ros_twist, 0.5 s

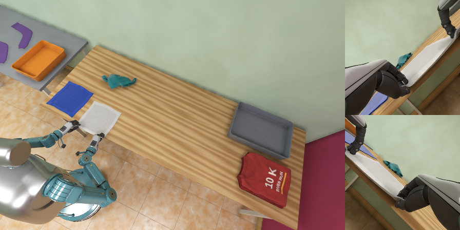R 459 -128 12, 54 7 -84, 83 10 55, 2, tips 15 37 125, 22 54 126, 4 56 127. L 461 84 11, 54 -7 -84, -83 11 -55, 8, tips 14 -35 125, 22 -59 127, 4 -58 126. Base. Camera 251 -697 1296, 43 11 -90, 40 -91 8

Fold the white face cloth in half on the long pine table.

right_twist: {linear: {x: 0.000, y: 0.000, z: 0.000}, angular: {x: 0.00, y: 0.00, z: 0.00}}
right_gripper: {position: 0.000}
right_thumb: {thumb_x: 0.006, thumb_y: 0.049, thumb_z: -0.026}
right_index: {index_x: -0.006, index_y: -0.040, index_z: -0.017}
right_middle: {middle_x: 0.002, middle_y: -0.012, middle_z: -0.010}
left_twist: {linear: {x: 0.000, y: 0.000, z: 0.000}, angular: {x: 0.00, y: 0.00, z: 0.00}}
left_gripper: {position: 0.000}
left_thumb: {thumb_x: 0.005, thumb_y: -0.036, thumb_z: -0.017}
left_index: {index_x: -0.002, index_y: 0.024, index_z: -0.012}
left_middle: {middle_x: 0.000, middle_y: 0.015, middle_z: -0.005}
cmd_vel: {linear: {x: 0.000, y: 0.000}, angular: {z: 0.000}}
